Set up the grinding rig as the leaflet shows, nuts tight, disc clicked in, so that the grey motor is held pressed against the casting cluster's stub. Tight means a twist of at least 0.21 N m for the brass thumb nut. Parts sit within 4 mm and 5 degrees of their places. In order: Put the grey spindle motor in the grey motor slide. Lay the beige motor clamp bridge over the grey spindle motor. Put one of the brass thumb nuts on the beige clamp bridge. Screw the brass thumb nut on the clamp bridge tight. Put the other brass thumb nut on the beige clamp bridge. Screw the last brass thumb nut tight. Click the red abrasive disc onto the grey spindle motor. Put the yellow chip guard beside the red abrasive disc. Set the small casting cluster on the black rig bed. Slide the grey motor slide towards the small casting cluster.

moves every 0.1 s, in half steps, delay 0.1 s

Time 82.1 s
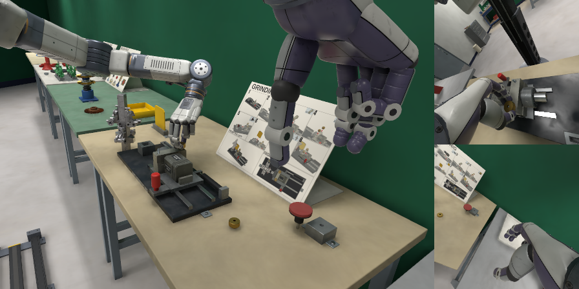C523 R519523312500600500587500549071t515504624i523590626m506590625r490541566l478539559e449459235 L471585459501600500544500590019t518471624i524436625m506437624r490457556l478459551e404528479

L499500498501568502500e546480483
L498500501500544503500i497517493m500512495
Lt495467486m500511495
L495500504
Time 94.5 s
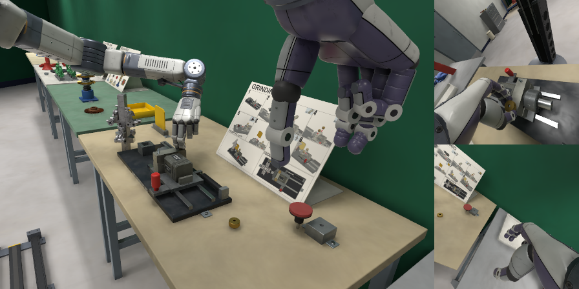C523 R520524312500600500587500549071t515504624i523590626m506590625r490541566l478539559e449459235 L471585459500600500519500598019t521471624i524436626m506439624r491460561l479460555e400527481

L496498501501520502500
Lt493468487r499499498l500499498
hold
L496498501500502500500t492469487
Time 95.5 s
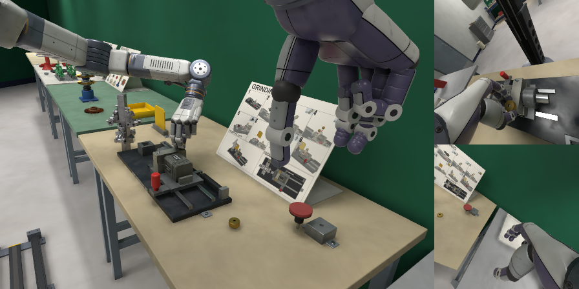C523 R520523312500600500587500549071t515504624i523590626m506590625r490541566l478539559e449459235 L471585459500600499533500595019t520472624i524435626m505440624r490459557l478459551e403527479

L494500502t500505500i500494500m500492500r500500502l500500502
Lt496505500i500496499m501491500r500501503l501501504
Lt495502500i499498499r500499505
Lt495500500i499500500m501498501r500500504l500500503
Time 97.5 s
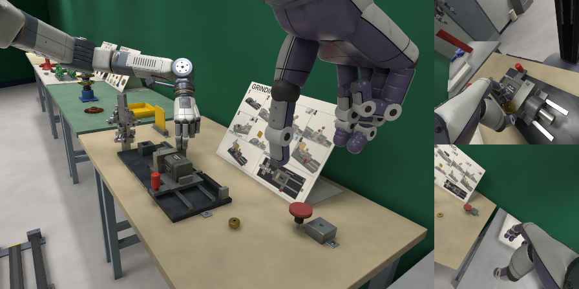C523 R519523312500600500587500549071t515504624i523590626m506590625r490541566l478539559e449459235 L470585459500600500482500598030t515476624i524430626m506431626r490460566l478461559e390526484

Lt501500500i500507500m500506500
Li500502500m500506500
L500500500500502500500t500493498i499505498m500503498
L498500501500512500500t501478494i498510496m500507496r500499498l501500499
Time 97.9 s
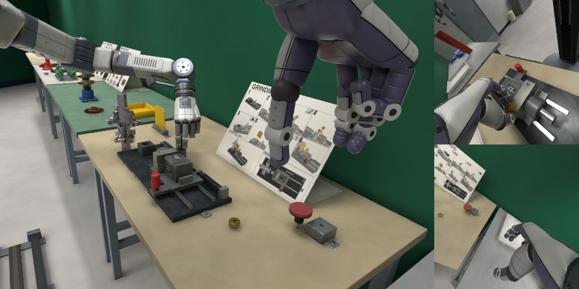C523 R519523312500600500587500549071t515504624i523590626m506590625r490541566l478539559e449459235 L471585459500600500483500599023t516475625i524436626m506437626r490460566l478461559e391526484

L500500503500522500500t502473491i498513495m500510494r500500497l501500497
L500500500500528500500r500500497
L500500500500528500500t501473490i498515495m499512495r500500497
L499500498500528500500t500471489i497517494m499513494r500500497l501500498
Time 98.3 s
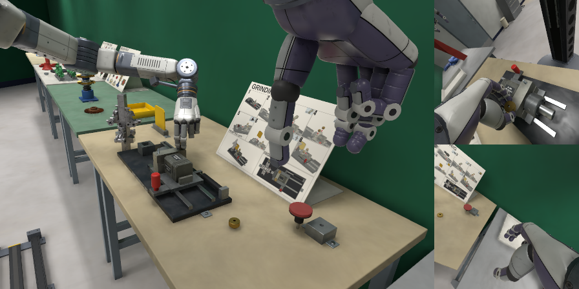C523 R519523313500600500587500549071t515504624i523590626m506590625r490541566l478539559e449459235 L471585459500600500496500600019t517472624i524436626m506438625r490460563l479460557e394527483

L497500500500528500500t500467486i497519493m499514493r500500497l501499498
L499500498500528500500m500513494r500500497l500499498
L500500500500528500500t498468486r500500497l500500498
L497500500500530500500t496468487l500500498
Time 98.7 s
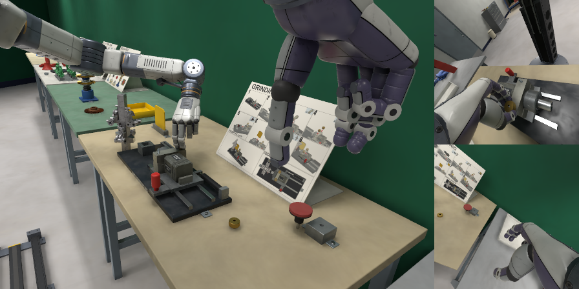C523 R519523312500600500587500549071t515504624i523590626m506590625r490541566l478539559e449459235 L471585459500600500516500599018t520471624i523436626m505440624r490460560l479460554e399527481

L497498500500528500500r500499498l500499498
L497500500500518500500t493469487
hold
Lt491469487r499499499l500499499
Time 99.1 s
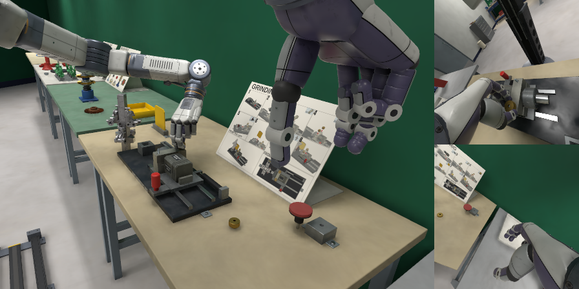C523 R520524312500600500587500549071t515504624i523590626m506590625r490541566l478539559e449459235 L471585459500600499532501595017t522471624i523436626m504440624r491459557l479459552e403527480

hold
Lt490469487r499499499
Lt495484495i499510497m501506497
L496500501t501500500i500501500m500501500r501500501l500501500
Lt500502500i500498500m500498500r501501501
Lt499504500i500496500m500496500
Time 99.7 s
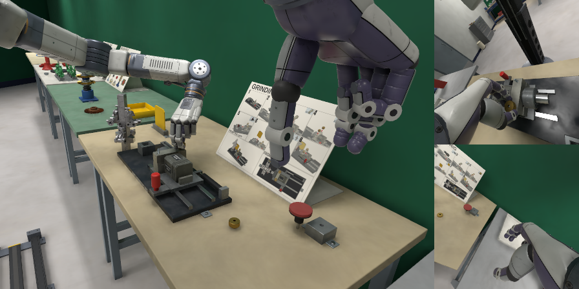C523 R520523312500600500587500549071t515504624i523590626m506590625r490541566l478539559e449459235 L471585459500600499533500594020t523472624i524435626m504440625r490458557l478458551e403527480

L497500503t497506500i500493500m500491500r500501502l500500501
Lt494505500i500495500m501491500r500501504l500501503
Lt495502500i500498499m502493500l501503504
Lt496500500m502498500r499500506l501502505
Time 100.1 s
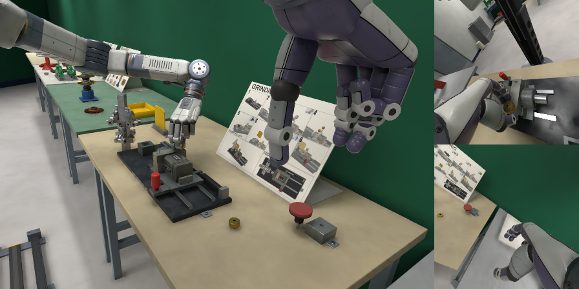C523 R519523313500600500587500549071t515504624i523590626m506590625r490541566l478539559e449459235 L470585459500600500533500594033t519478624i524429626m505430625r491460560l478460553e403527480

Lt498499500i500501500
L500498500l500499503
L500488500t499499500r500500502l500500502
L500478500t499505500i500495500m500495500e501484507
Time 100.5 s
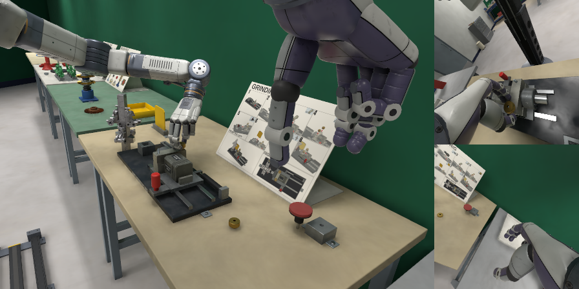C523 R519523312500600500587500549071t515504624i523590626m506590625r490541566l478539559e449459235 L470585459500600500533500594032t516477624i524430626m506429625r490460565l479461558e403527480

L505464496500496500500l500500501
L508458491500492500500
L511468479500484500500
L519486470500474500500
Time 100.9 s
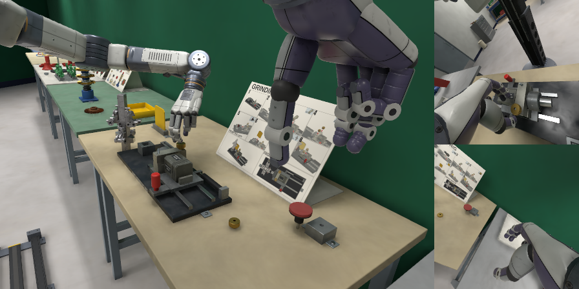C523 R519523312500600500587500549071t515504624i523590626m506590625r490541566l478539559e449459235 L471577458500600500530500596042t515482624i524425626m506424625r490460566l478461559e403524481

L527498458500462500500
L535500448500454500500
L539502442500448500500
L540506439500446500500
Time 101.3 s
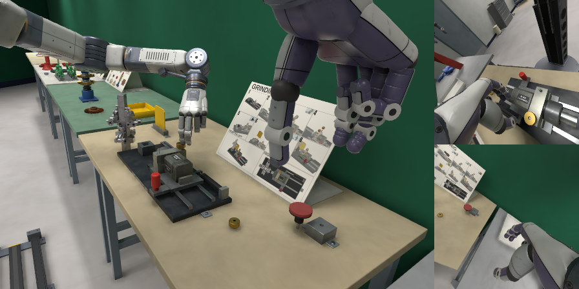C523 R519523313500600500587500549071t515504624i523590626m506590625r490541566l478539559e449459235 L477577449500600500501500600042t515482624i524425626m506424625r490460566l478461559e402525481

L540508436499444498500
L541510435499442498500e497510497
L541514438502442499500
L541518440502444499500
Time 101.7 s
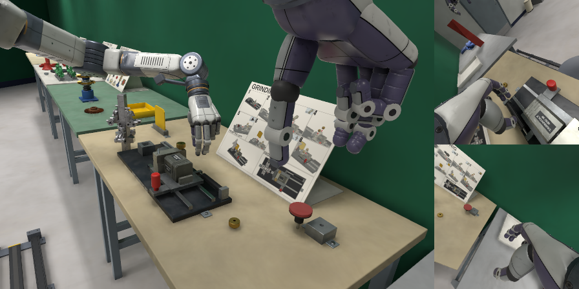C523 R519523312500600500587500549071t515504624i523590626m506590625r490541566l478539559e449459235 L486579436499600500462500592042t515482624i524425626m506424625r490460566l478461559e401528480

L540520439500444497500
L538522440500444497500
L538524440499442498500
L538528440500442500500
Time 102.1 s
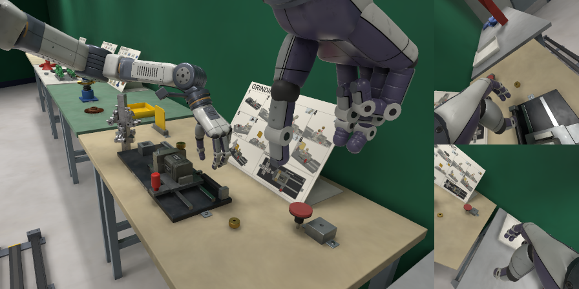C523 R519523312500600500587500549071t515504624i523590626m506590625r490541566l478539559e449459235 L494583424499600500428499570042t515482624i524425626m506424625r490460566l478461559e404531477

L538532440502444499500
L538534440502444499500
L536536444502444499500
L536536447502444499500
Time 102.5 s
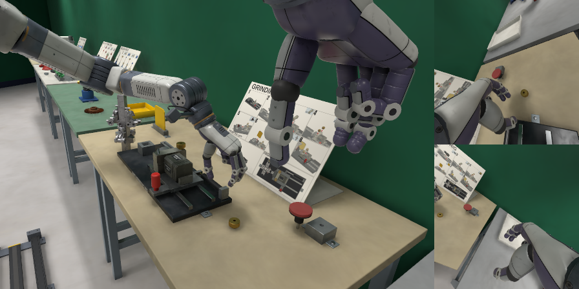C523 R519523312500600500587500549071t515504624i523590626m506590625r490541566l478539559e449459235 L502589411499600500407499536042t515482624i524425626m506424625r490460566l478461559e411538469

L533534450502448499500
L530532455502454499500
L522534467502466499500
L516538478503476500500
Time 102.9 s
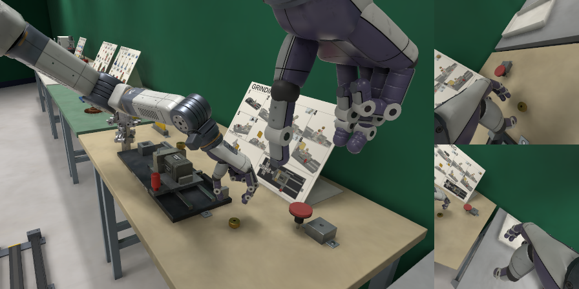C523 R519523312500600500587500549071t515504624i523590626m506590625r490541566l478539559e449459235 L509596401500600500400500501042t515482624i524425626m506424625r490460566l478461559e418548456

L508536491503486500500
L502526496e504506489
L499514498
hold
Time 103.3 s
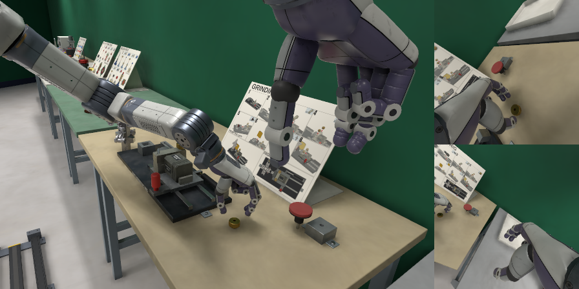C523 R519523312500600500587500549071t515504624i523590626m506590625r490541566l478539559e449459235 L510602399500600501400500493042t515482624i524425626m506424625r490460566l478461559e420552449

hold
hold
L498508501t500499500i500501500m500501500
L498518501499500498500
L498530501
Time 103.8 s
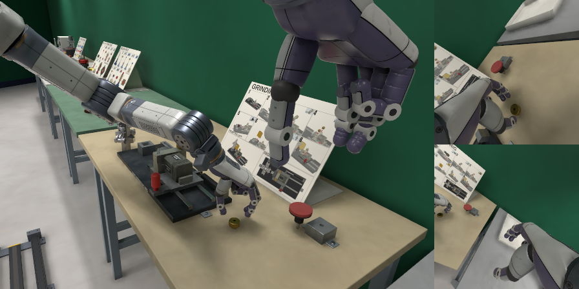C523 R519523312500600500587500549071t515504624i523590626m506590625r490541566l478539559e449459235 L510603399500600501400500493041t515482624i524425626m506425625r490460566l478461559e420552449

L500536500
L500532500
L500520500t500495500i500505500m500504500
L500510500
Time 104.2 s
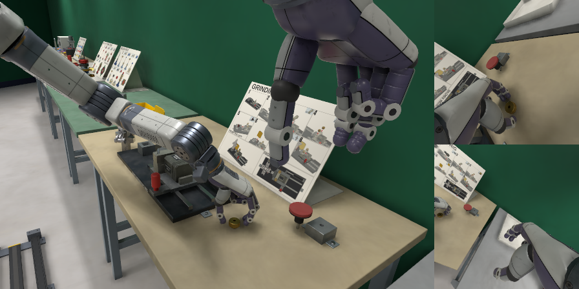C523 R519523312500600500587500549071t515504624i523590626m506590625r490541566l478539559e449459235 L510610400500600500400500493040t515481624i524426626m506425625r490460566l478461559e418554448

Li500505500m500504500
Lt500496500i500506500m500504500
Li500505500m500504500
Lt500496500i500506500m500504500
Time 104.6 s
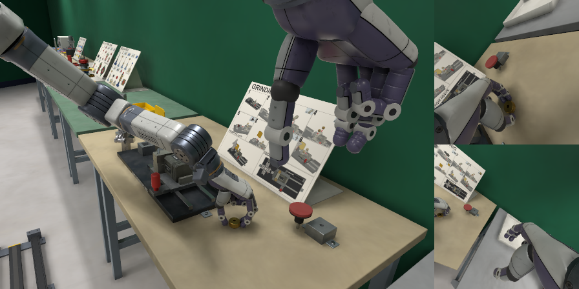C523 R519523312500600500587500549071t515504624i523590626m506590625r490541566l478539559e449459235 L510611400500600500400500493028t515475624i524433626m506431625r490460566l478461559e418554447

Lt500496500i500506500m500504500
Lt500501500i500501499m500504500
Li500500499m500504500
L500502500m500504501
